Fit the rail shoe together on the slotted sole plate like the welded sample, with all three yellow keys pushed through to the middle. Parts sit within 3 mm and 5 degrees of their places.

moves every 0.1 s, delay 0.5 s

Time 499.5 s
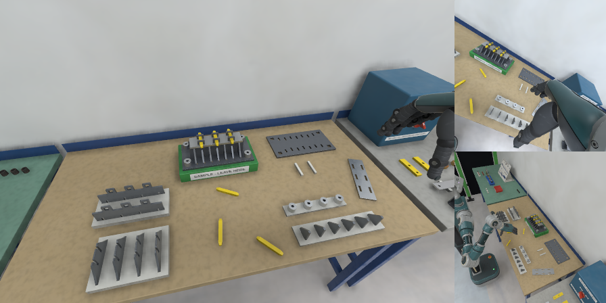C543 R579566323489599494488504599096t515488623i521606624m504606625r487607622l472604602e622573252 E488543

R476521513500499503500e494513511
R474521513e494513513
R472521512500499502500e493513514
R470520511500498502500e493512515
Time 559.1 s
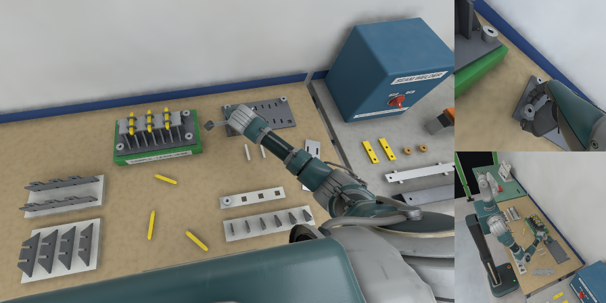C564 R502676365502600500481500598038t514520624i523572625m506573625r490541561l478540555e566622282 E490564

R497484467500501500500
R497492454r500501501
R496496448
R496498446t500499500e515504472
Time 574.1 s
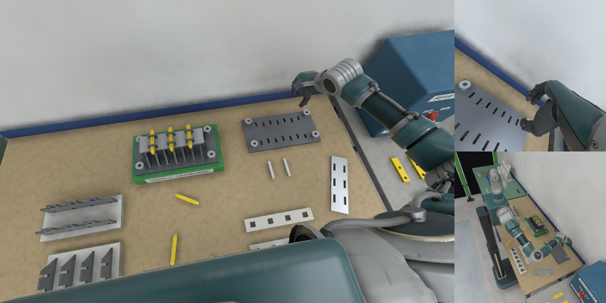C564 R562644376500600500482500598039t515520624i524574625m506573625r490540566l478539560e607588280 E490564

Re502509501
R499500499e501508501
hold
hold
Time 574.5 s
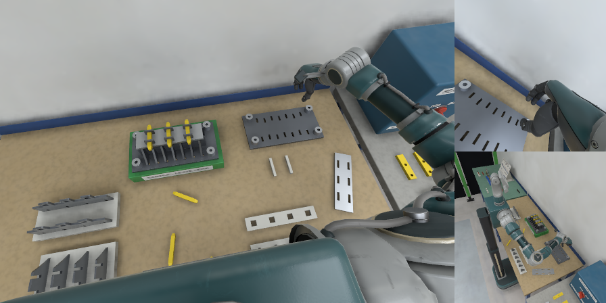C564 R562636376501600500482500598039t515520624i524574625m506573625r490540566l478539560e609585280 E490564

hold
hold
R499494496500499500500
R500488492500497500500
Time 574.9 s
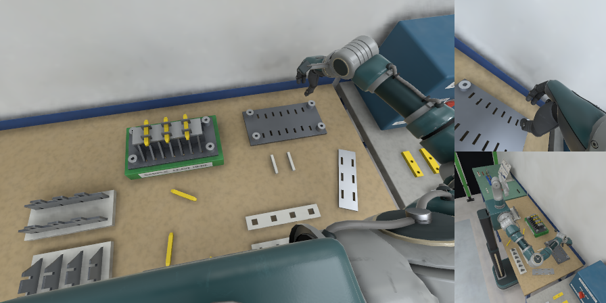C564 R562630376500600500482500598039t515520624i524574625m506573625r490540566l478539560e609583280 E490564

R502485483501493500500
R504488472501489500500
R507490461501486500500
R508492454501483500500
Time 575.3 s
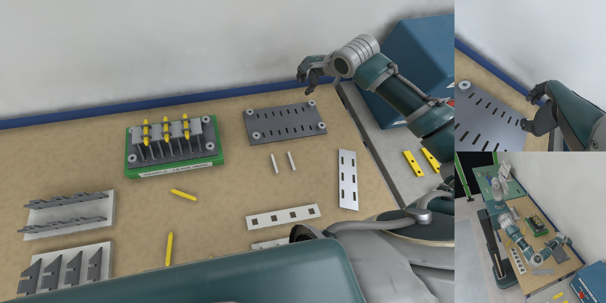C564 R561630376500600500482500598039t515520624i524574625m506573625r490540566l478539560e609582280 E490564

R508493451501480501500
R508494450501479501500
R508495450501480501500
R508497451500481500500t500501500i500499500m500499500e497436483
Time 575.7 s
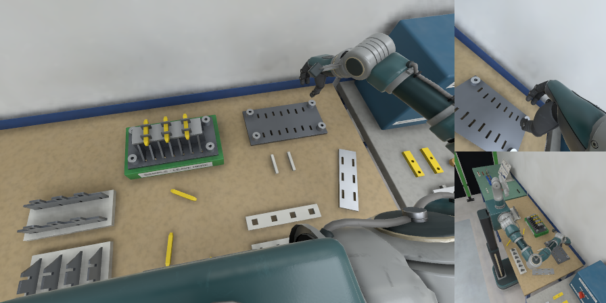C564 R564625366501600501468499595039t515520624i524574625m506573625r490540566l478539560e617572273 E490564

R510498452501482500500e497460476
R510500452501482501500
R511502450500481501500t500504500i500499500m500499500r500500499
R510504449500480500500t500502500r500499500
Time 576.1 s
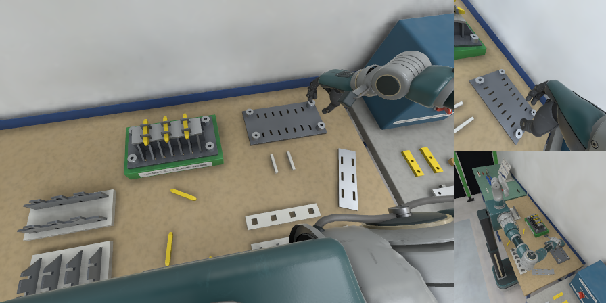C564 R567624349500600502446498584039t515520624i524574625m506573625r490540566l478539560e622550265 E490564

R509506449500479500500t500503499i500499500m500499500r500500499
R509508449500479501500t500501500r500500501
R509510448499479501500t500502500r500501500
R509512448499480501500t500508499i500497500m500497499r500500498l501500499
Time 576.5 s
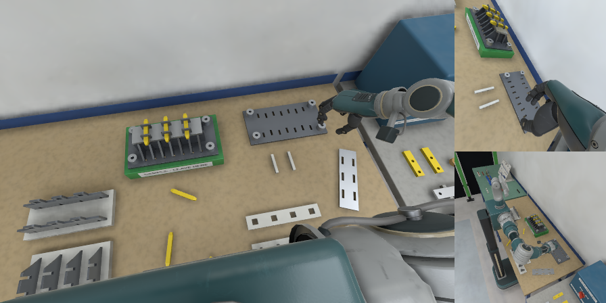C564 R572623327498600503425496566036t515522624i524573625m506572625r490540566l478539560e621528252 E490564

R510515448499480501500t500501500m500497500r499500500l501500500e497497482
R510516449499480501500t500503500i500498500m500498500r500499500
R510517449499479500500t500498501m500501501r500500501l500500501
R510518449499479500500t500499500m500501500
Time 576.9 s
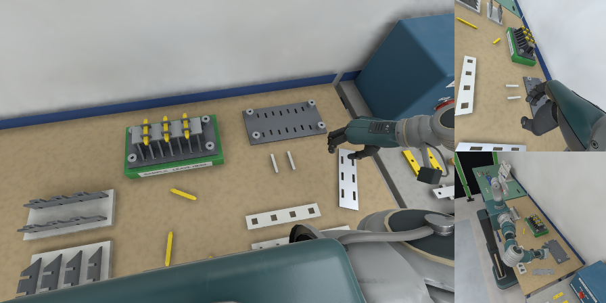C564 R576626307495600503409494542033t515524624i524572625m506572625r490540566l478539560e621528238 E490564

R509520450499480501500t500505499i500497500m500497500r500500499l500500499
R509522452498481501500t500502500m500496500r500500501l501500500
R508523459498484500500i500496500m500496500r500500501l501500500
R506524468499487500500t500502500i500499500m500499500r500501500l500500501
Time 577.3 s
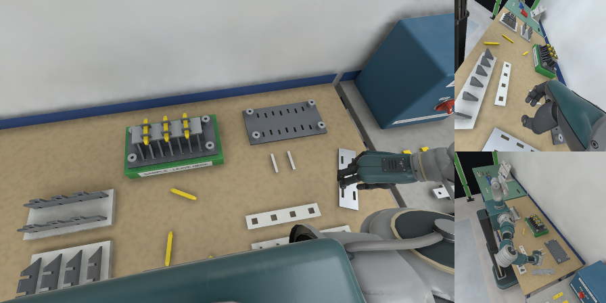C564 R580631289493600502402493519026t515528624i524569625m506569625r490540566l479539559e620526233 E490564

R503522481499492500500t500499500m500499500r500500499
R501518491499496500500t500503500i500499500m500498500l500500499
R499510497t501509498i499495499m500495499r500500498l500500498
Rt500499500i500501500m500499500r500500501l501500500
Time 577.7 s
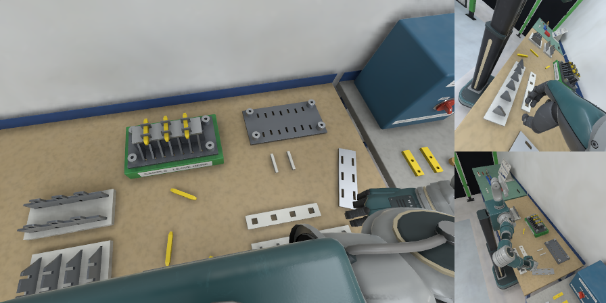C564 R584641267492600499401491490022t515530624i524566625m506566625r490540566l479539560e620527230 E490564

Ri500500501r500500501l500500501
Rl500500501
Ri500499500
hold
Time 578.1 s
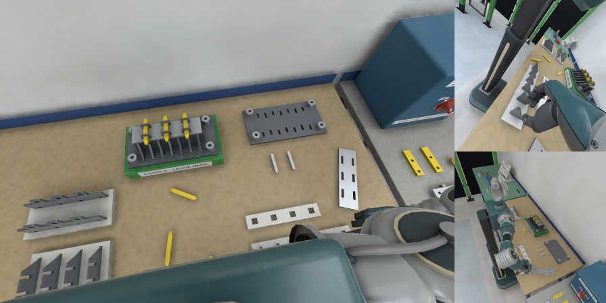C564 R585648262491600498402491482016t515533624i523564625m506564625r490540565l479539559e621531233 E490564

hold
R499500502
hold
R499500502
hold
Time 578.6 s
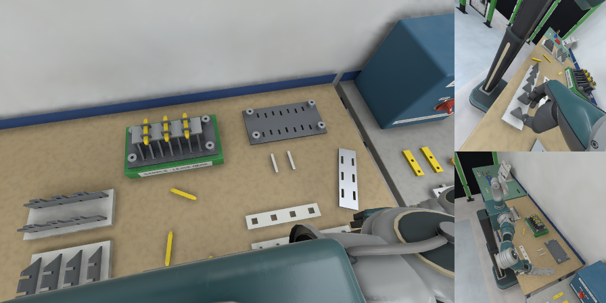C564 R585648262491600498402491482020t515529624i523564625m506564625r490540566l479539560e621531233 E490564

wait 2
R497505497
R496510494
R496517494t500504499i500498499m500498499r500500499l500500499
R498521496t500502500i500498500m500498500r499500500l501500500
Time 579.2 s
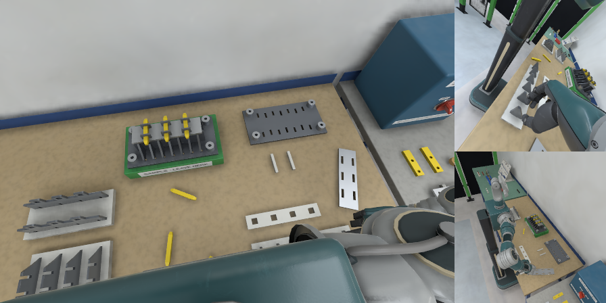C564 R585648262491600498402491482020t515529624i523564625m506564625r490540566l479539560e621531233 E490564

R498521498t500503500i500499500m500499500r499500500
R499515500t501506498i500498499m500498499r500500498l500500498
R499508500t500500501i500500501m500500501r501500500l499500500
Rt500502500i500499500m500499500l500501500
Rt500506498i500497499m500496499r500501498l501501499
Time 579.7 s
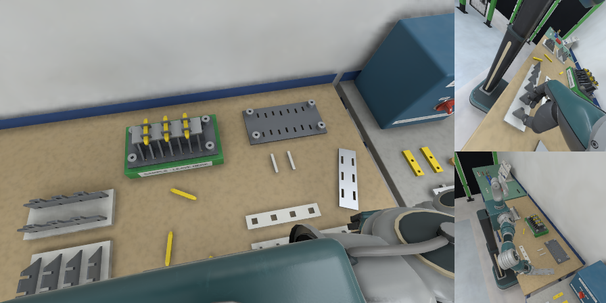C564 R584653261491600498402491482017t515531624i523563625m506563625r490540566l479539559e623535237 E490564

R499499500t500501500i500498500m500498500r500500501l501500501
Rt500501501i500497501m500496501
R499499500501500500500
Rt500502501i500495500m500495500
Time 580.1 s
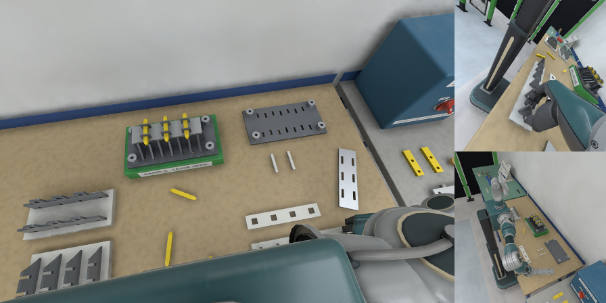C564 R584659260491600498402491483013t515534624i523562625m506562625r490540565l478539559e623538239 E490564

Rt500504500i500494500m500495500
Rt500505500i500494500m500495500
Rt500502499i500497499m500499499
Rt500508497i499497498m500497498r500500499l500500499
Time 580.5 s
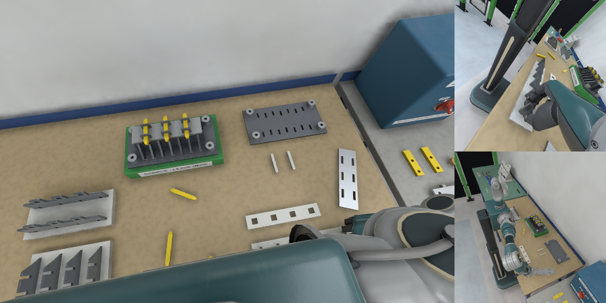C564 R584659260491600498402491482008t515536624i523559626m506558625r490540566l479539560e623538239 E490564

Rt501514494i499495497m500495496r500500497l500500497
Rt502518493i498494497m499493496
Rt502516494i498493497r500500497l501500497
Rr500500497l501501497
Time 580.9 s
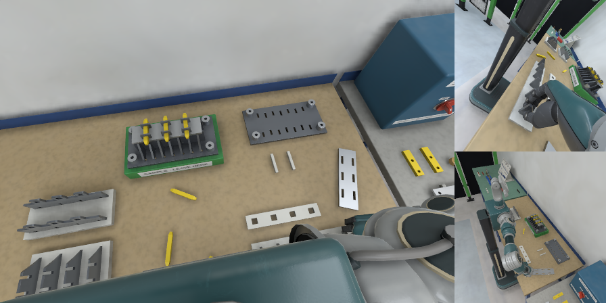C564 R584658260491600499402491482003t515536625i524555626m506555626r491540566l479539560e623538239 E490564

Ri499492497
Rr499500497l500500498
Rr499500497l500500498
hold
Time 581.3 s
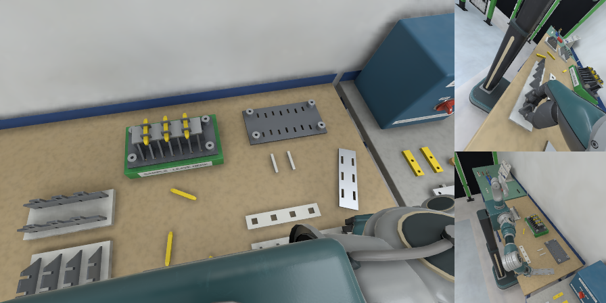C564 R584658260491600499402491482001t515538624i524555625m507555625r491540564l479539558e623538239 E490564

R499498500r500501498l500501498
R499494500
R498490500
R498487500t502515495r500501499l500501499
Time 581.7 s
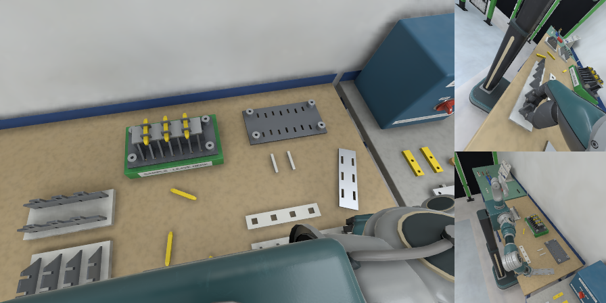C564 R584658260491600499402491482001t515538624i524555625m506555625r490540561l479540555e623538239 E490564

R497486500
R497488500
R497492500r500501499
hold
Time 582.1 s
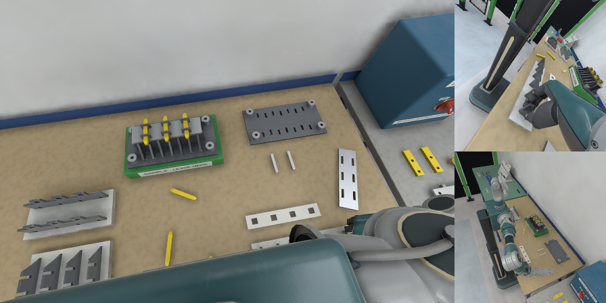C564 R584658260491600499402491482001t515538624i524554625m506555625r490541558l479541552e623538238 E490564

hold
hold
R497494503
R495489507
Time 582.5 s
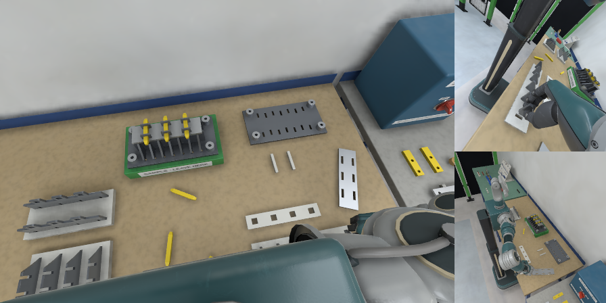C564 R583653260491600499402491482001t515538624i524554625m506555625r490541557l478542551e622534235 E490564

R491488517
R487491527
R481495540
R477499548
R475500553501501501500
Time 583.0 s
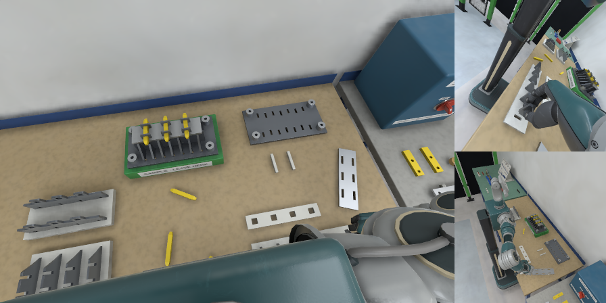C564 R583651261491600499402491482001t515538624i524554625m506555625r490542556l478542551e622532234 E490564

R475500553
R475500553
R475500552
R475500552501500500500
